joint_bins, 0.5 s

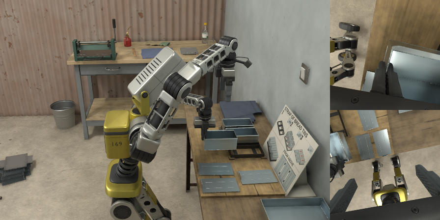R joints 155 3 -130 57 -22 107 -140, 399 -59 519, 0 0 -100, 0 -100 0, 110. L joints 61 58 -60 123 -100 103 -30, 364 231 130, -1 0 -100, 100 0 -1, 2. Torso joints 404. Base. Camera 98 -1371 1095, 3 90 -44, 100 -4 -2

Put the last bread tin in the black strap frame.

128 128 128 129 128 128 128 255 154 78 119 23 110 129 69 0 128 128 128 128
